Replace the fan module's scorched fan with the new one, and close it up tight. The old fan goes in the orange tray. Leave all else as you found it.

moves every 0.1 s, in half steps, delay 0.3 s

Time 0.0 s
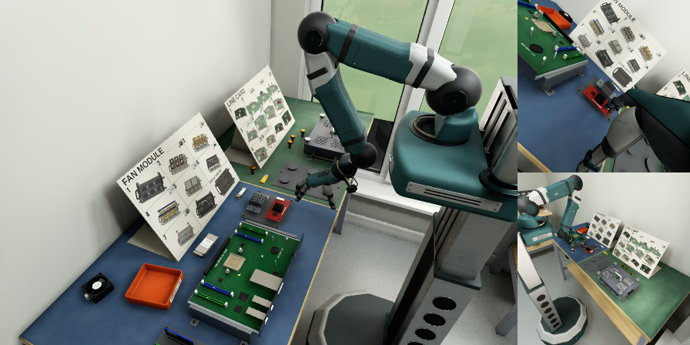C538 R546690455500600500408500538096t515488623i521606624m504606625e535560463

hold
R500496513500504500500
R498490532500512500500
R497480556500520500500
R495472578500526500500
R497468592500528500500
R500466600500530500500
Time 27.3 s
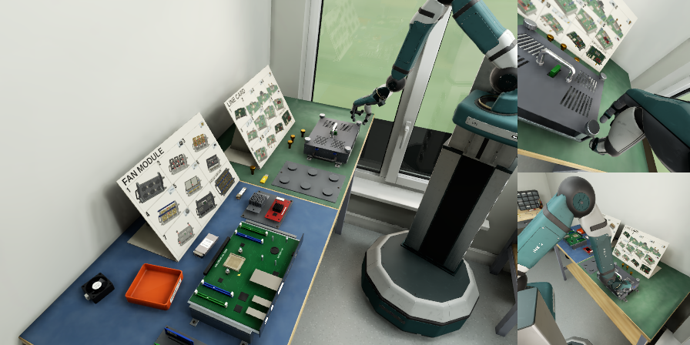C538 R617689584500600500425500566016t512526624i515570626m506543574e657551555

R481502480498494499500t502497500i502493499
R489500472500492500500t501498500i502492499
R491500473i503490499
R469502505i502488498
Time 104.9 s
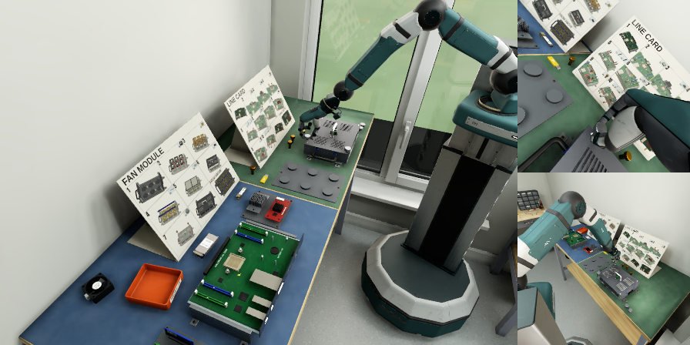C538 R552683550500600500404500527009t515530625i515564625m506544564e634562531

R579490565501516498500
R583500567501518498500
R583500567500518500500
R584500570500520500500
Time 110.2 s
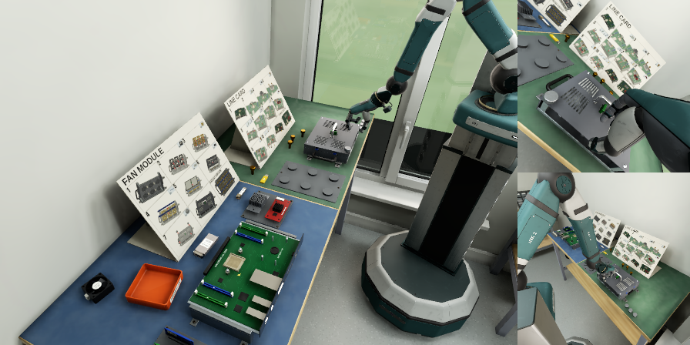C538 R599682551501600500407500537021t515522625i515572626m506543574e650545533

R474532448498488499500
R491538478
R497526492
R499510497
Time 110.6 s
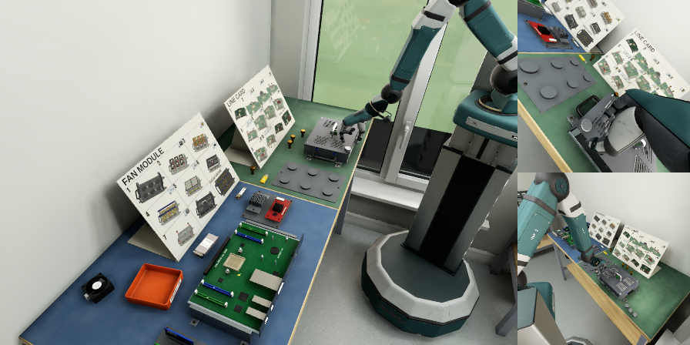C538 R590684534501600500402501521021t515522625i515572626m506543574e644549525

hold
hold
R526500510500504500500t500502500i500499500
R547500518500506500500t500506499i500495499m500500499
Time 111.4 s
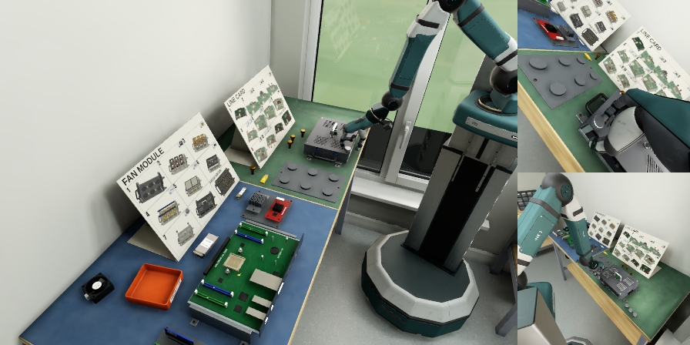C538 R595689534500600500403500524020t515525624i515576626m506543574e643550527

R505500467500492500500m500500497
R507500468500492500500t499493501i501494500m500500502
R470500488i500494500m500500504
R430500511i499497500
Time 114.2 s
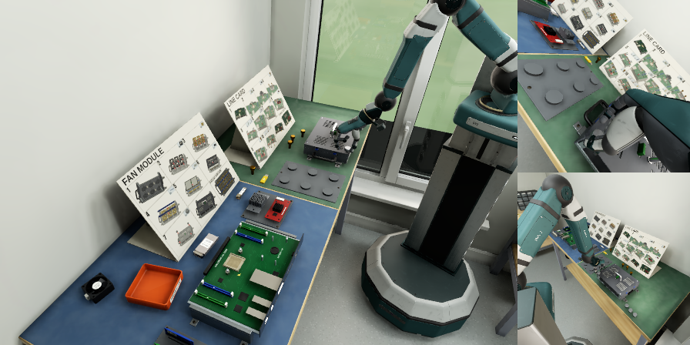C538 R586689534501600499402501522026t522516625i515570625m507543575e641552527

R548498479500498500500t499504500
R503500479500496500500t502499501
R487502476500494500500t503497501
R493500470500492500500i502494500
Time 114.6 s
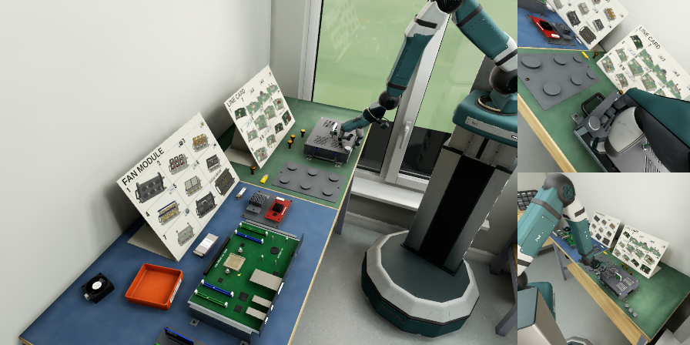C538 R595689535500600500403500524017t512526623i514573625m507543575e643550527

R504500464500492500500t501498500i502492499
R504500469500492500500i503490499
R465502490i502488498
R429502510499500497500i501491499
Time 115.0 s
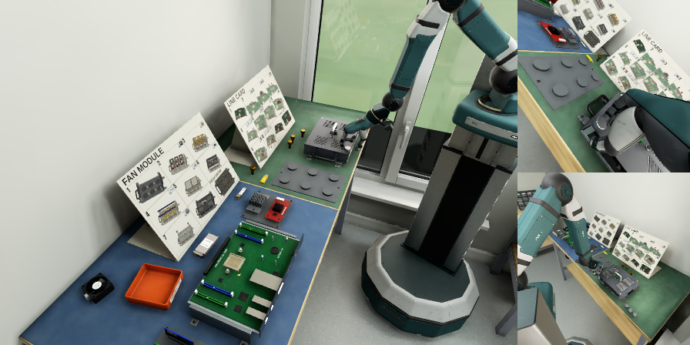C538 R593689531499600500402499520021t514524624i514577626m507543575e642550524

R451500518498504499500i499500500
R497498521500504500500i499503501
R513498524502504501500t498504500i499504501
R507500526500506500500t494503500
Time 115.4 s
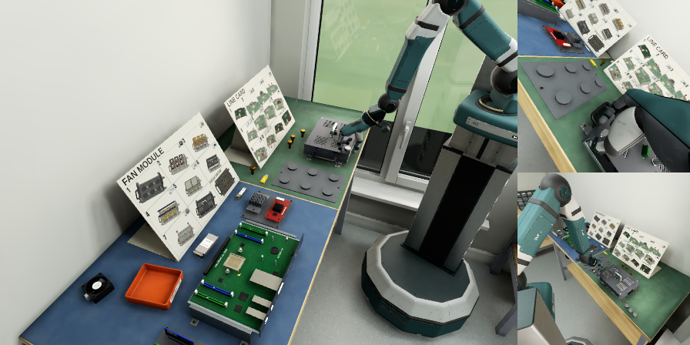C538 R584689529501600500402501518019t516521624i516566625m507543575e640553524

R497500530499506502500t493504500
R494500530501506503500t492508499
R532500511t492513498
R570500489t494514498
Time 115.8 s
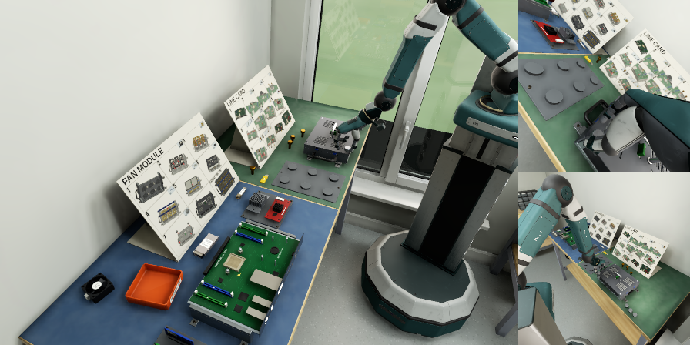C538 R586689534501600499402501522026t522516625i515570626m507543575e641552527

R550500480500498500500t499505499
R506500478500494500500t502499500
R487502476501492498500t503496501i501496499
R491502469499492497500i502494499
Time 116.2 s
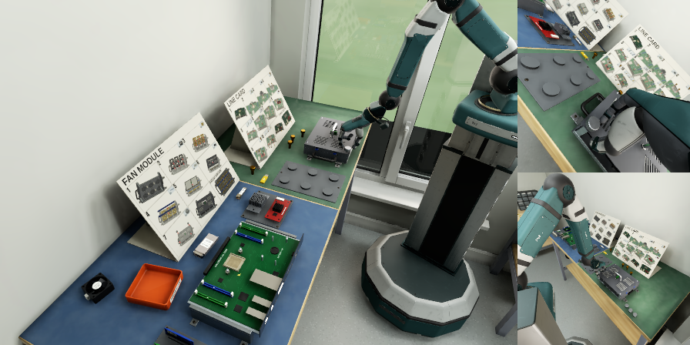C538 R595689535499600500403500524016t512527624i515572626m507543575e643550527

R504500464500492500500i502493499
R507500468500494500500i502490499
R466500488i502488499
R429500510i501490499
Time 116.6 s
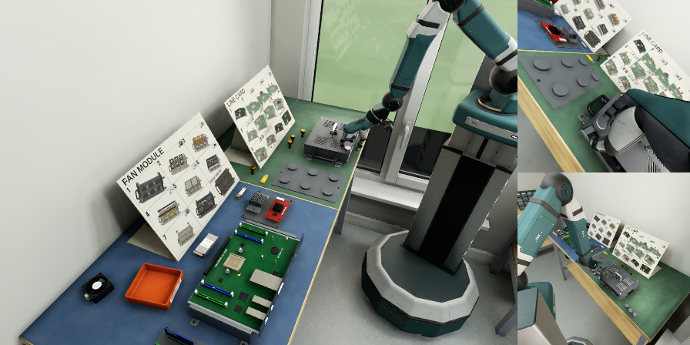C538 R593689531500600500402500519022t515524625i514577626m507543575e642551524

R451502518500502500500i500499500
R495500520500504500500i499503500
R513498524500506500500i499504500
R509500527500506500500t494503499i499503500
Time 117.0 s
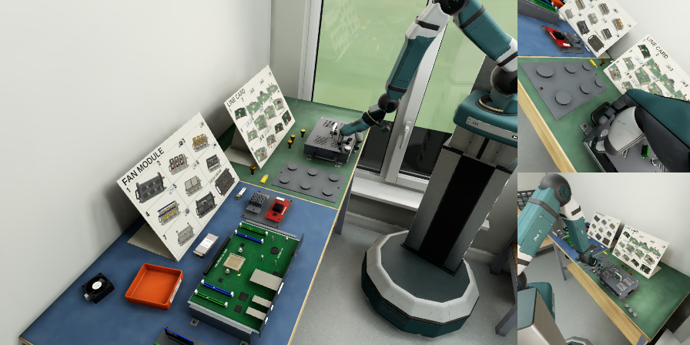C538 R584689529500600500402500517018t516521625i516566625m507543575e640553524

R497500530500506500500t493504499
R495500529501506503500t492508498
R531500510t492513498
R570500489t495514498
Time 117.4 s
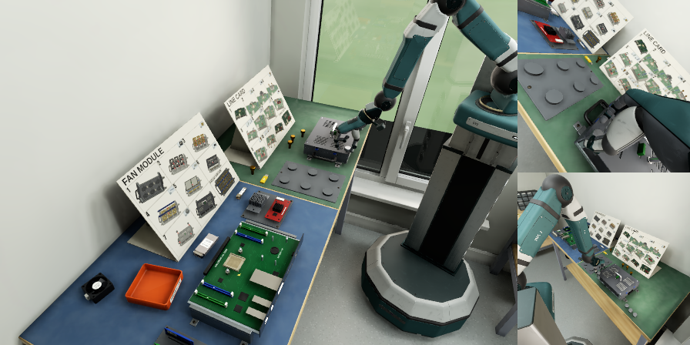C538 R586689534501600499402501522025t521516625i515570625m507543575e641552527

R550498480500498500500t499505499
R505500480501494498500t502498500
R487502476501492498500t503496501
R491500469500492500500i502494500
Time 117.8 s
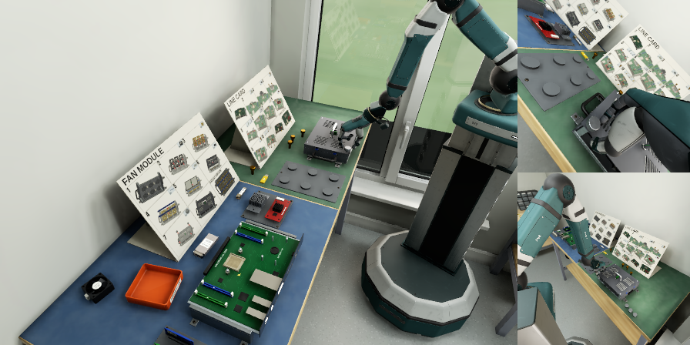C538 R595689535499600500403499524016t512527623i515572625m507543575e643550527

R504500464500494500500i502492500
R510500469498494499500i502490499
R491502500499500497500i502488498
R471502528501506498500i501489498
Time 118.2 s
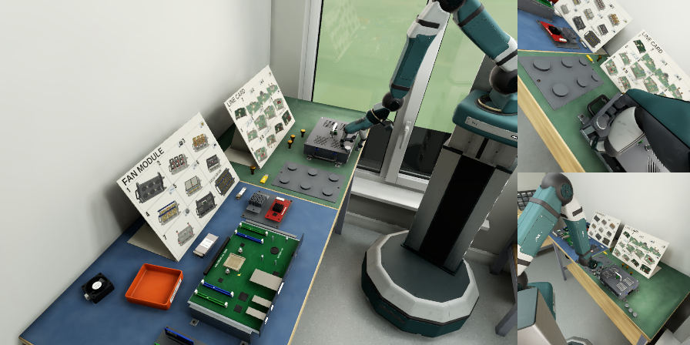C538 R593689531499600500402499519022t515524624i514577626m507543575e642550524

R476500526500506500500
R492500512
Ri499503500
Ri499505501
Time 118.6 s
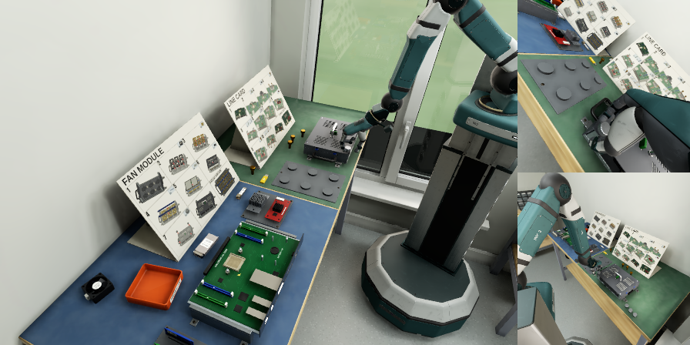C538 R590689531500600500402500520017t515523624i516567625m507543575e641551525

R503500504
R525500512500504500500
R543500517500506500500
R524500505500502500500
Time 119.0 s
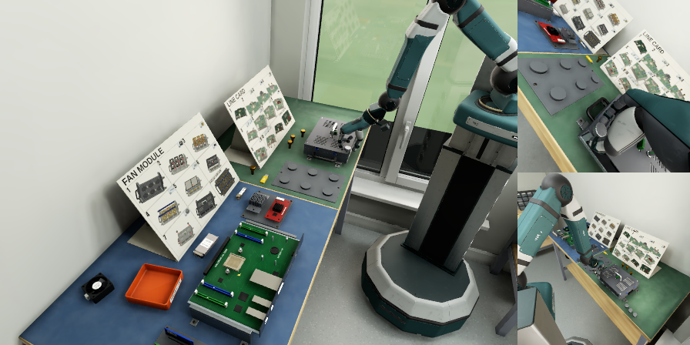C538 R589689532500600500402500521018t515523624i515569625m507543575e641551525

R499500488500496500500
R489500477500494500500i501493499
R493500472500494500500i502492499
R504500469501492498500i502490499
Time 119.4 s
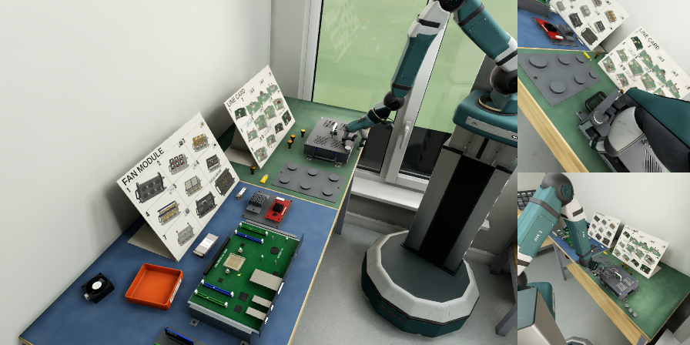C538 R594689534500600500403500523021t515523624i514576626m507543575e642551526

R503500470501492498500i502488498
R469502487i502487498
R432502507i501488498
R454500517500504500500i500498500
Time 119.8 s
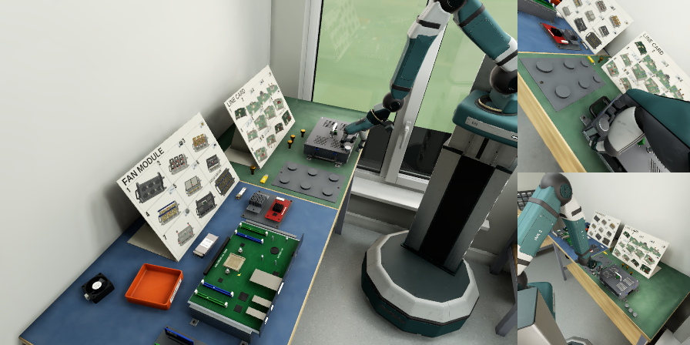C538 R593689529500600500402500518022t515523624i515577626m507543575e642550523

R495498520500506500500i499504501
R509498522499506502500i499506501
R506500525500506500500t494504500
R497500530500504500500
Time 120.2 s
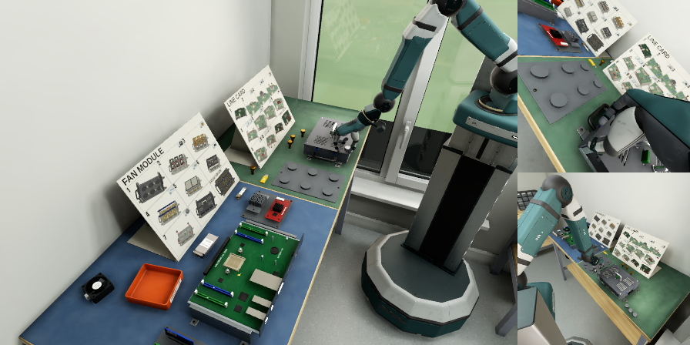C538 R585689531501600500402501518019t519520625i516565624m507543575e640552524

R496500527502504501500t492508499
R531500509t492513498
R565498489t495513497
R547498481t499504499
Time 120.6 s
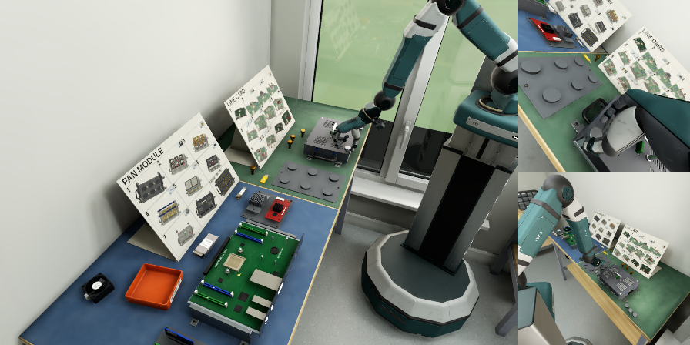C538 R586689536501600500403501523027t518515626i515570625m507543575e641553527

R506500478500496500500t502498500
R489502477500494500500t503496501
R492502471500492500500i502494500
R503502466500492500500i502492500
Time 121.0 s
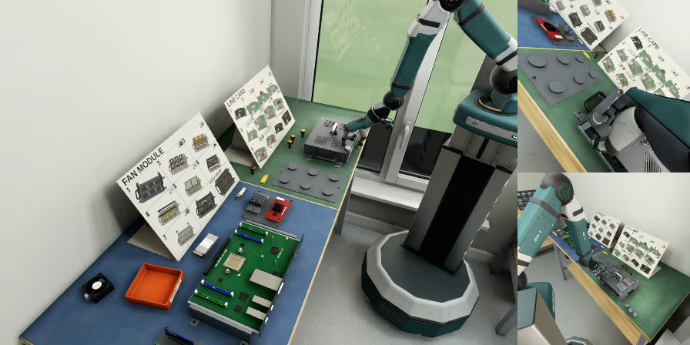C538 R595689534500600500403500523017t512527623i514575626m507543575e642551526

R506500470500494500500i502490499
R468500489i502488498
R431502509i501490498
R453502519499502497500i500499500
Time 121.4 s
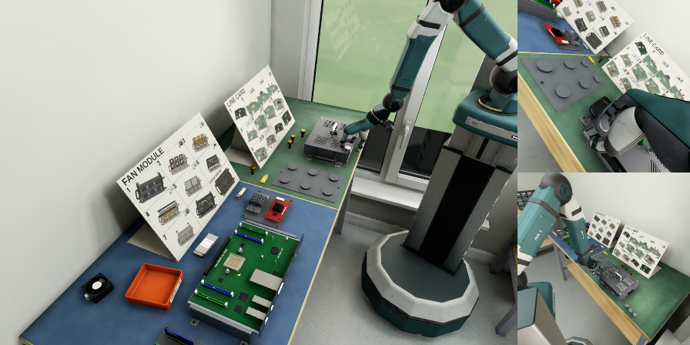C538 R593689529499600500402499518021t514524624i515576626m507543575e642551523

R495498520500504500500i499503501
R511498523499506502500i499504501
R507500526500506500500t494504499
R495500529500504500500i500502500
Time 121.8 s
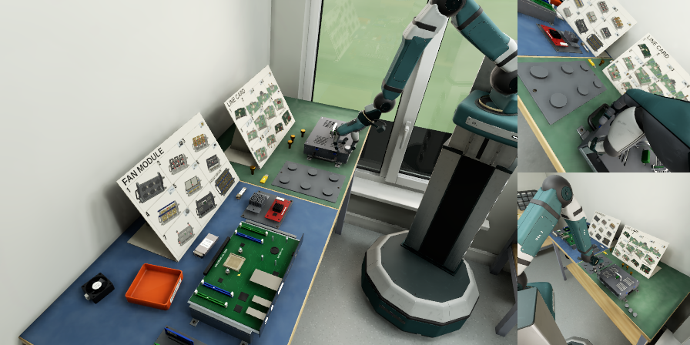C538 R585689530501600500402501519020t519520625i516566625m507543575e640552524

R494500526502504501500t492508499
R531498509t492513499
R567500490t496513499
R547500481500498500500t500505500
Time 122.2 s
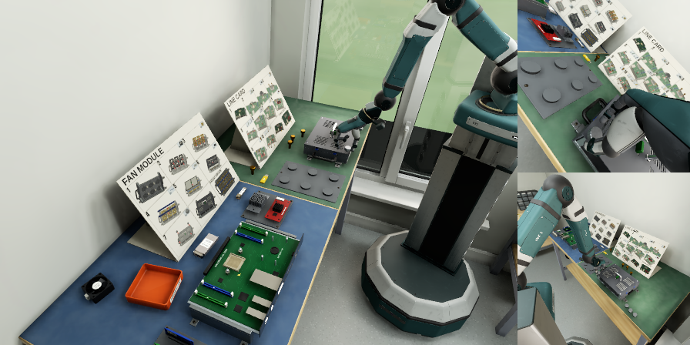C538 R586689536501600500403501523027t517514625i515570625m507543575e641553527

R505500480500496500500t503498500
R489502477500494500500i501495499
R493500470500494500500i501494499
R503500466500492500500t501498500i502492499
